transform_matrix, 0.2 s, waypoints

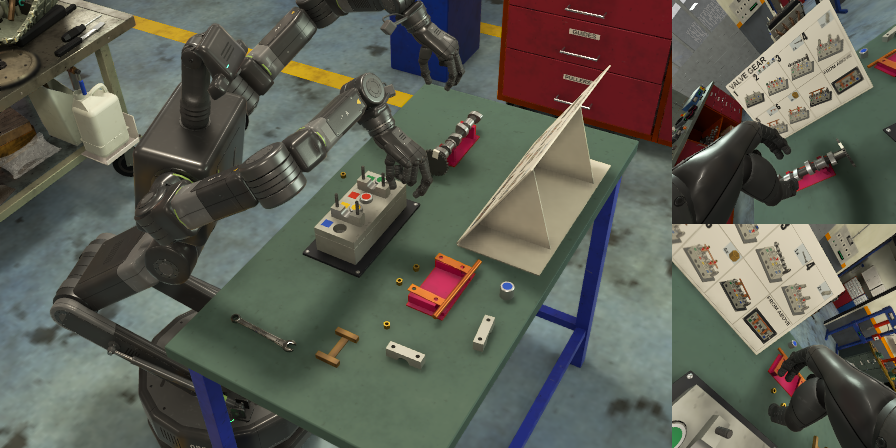R 543 -34 998, -5 -20 -98, 97 -22 -1, 41, tips 15 19 124, 24 75 125, 6 75 125, -10 41 64, -22 39 59. L 568 283 1061, 0 0 -100, -97 24 0, 35, tips 14 -22 124, 24 -71 125, 7 -72 125, -10 -40 66, -21 -39 60. Camera 797 -1372 2119, -22 71 -67, 97 23 -7
right matrix: 0.216 0.975 -0.055 0.543 0.954 -0.223 -0.200 -0.034 -0.207 -0.009 -0.978 0.998; gripper: 0.041; thumb: 0.015 0.019 0.124; index: 0.024 0.075 0.125; middle: 0.006 0.075 0.125; ring: -0.010 0.041 0.064; little: -0.022 0.039 0.059
left matrix: -0.236 -0.972 0.001 0.568 -0.972 0.236 0.000 0.283 0.000 -0.001 -1.000 1.061; gripper: 0.035; thumb: 0.014 -0.022 0.124; index: 0.024 -0.071 0.125; middle: 0.007 -0.072 0.125; ring: -0.010 -0.040 0.066; little: -0.021 -0.039 0.060

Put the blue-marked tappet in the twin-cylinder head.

right matrix: 0.194 0.980 -0.035 0.579 0.966 -0.197 -0.170 -0.068 -0.173 -0.001 -0.985 0.984; index: 0.023 0.075 0.125; ring: -0.010 0.041 0.065; little: -0.021 0.039 0.058
left matrix: -0.236 -0.972 0.001 0.567 -0.972 0.236 0.000 0.283 0.000 -0.001 -1.000 1.062; ring: -0.010 -0.040 0.065
